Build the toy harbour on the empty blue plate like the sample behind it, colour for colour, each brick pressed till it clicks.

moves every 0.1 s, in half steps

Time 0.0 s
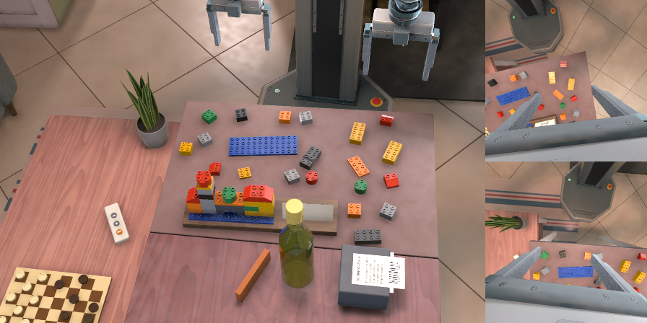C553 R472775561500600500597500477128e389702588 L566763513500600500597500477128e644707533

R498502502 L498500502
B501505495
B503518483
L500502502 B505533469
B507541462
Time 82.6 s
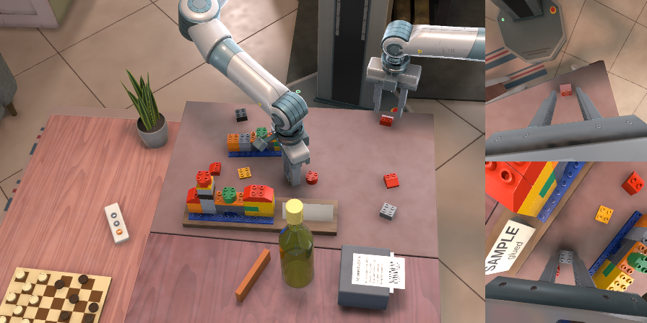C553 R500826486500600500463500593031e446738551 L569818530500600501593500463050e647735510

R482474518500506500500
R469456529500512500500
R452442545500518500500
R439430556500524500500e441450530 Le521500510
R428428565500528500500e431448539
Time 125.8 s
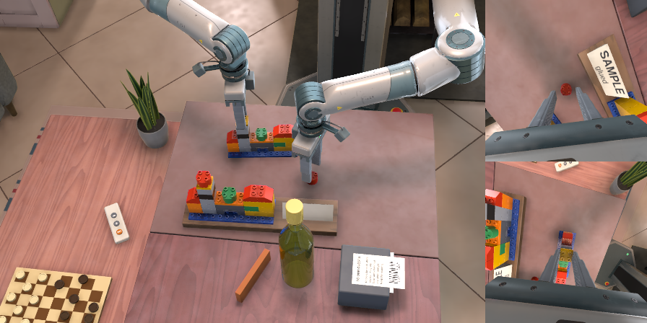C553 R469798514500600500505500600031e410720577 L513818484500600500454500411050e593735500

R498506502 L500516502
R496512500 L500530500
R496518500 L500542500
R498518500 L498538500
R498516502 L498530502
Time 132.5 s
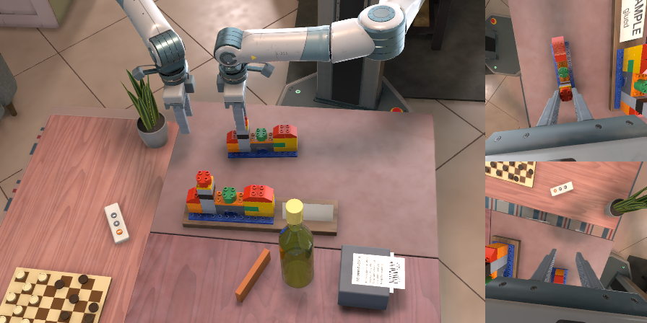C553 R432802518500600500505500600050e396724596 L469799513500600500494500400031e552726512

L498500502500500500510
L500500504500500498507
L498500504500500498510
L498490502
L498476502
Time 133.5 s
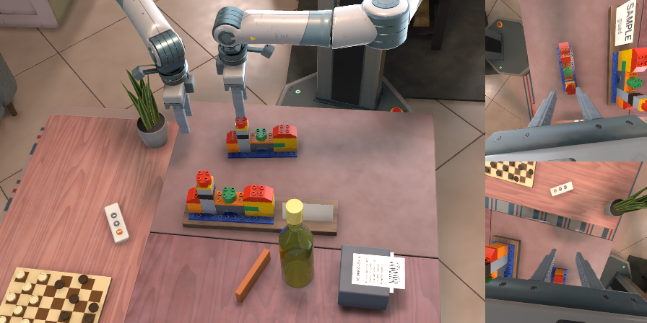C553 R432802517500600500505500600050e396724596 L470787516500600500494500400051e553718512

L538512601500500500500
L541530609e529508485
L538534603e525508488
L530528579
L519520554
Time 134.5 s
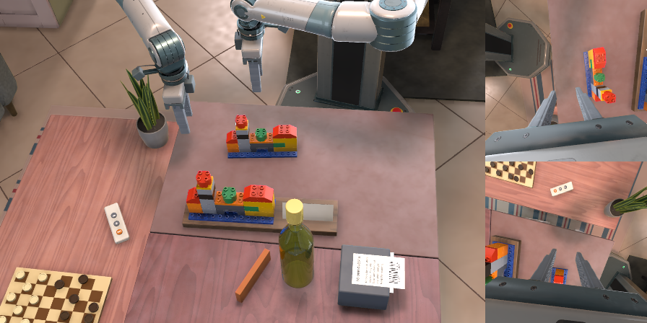C553 R432802517500600500505500600050e396724596 L481792542500600500494500400051e556719511

hold
hold
hold
hold
hold
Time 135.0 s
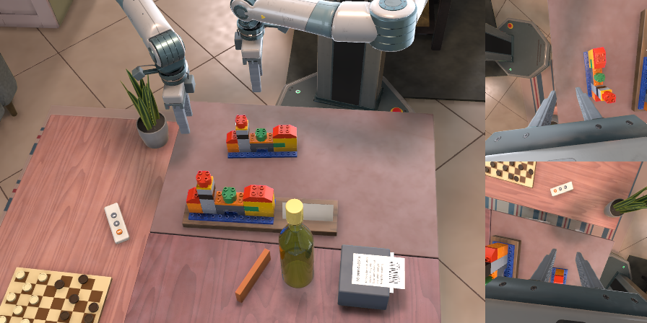C553 R432802517500600500505500600050e396724596 L481792542500600500494500400051e556719511

done
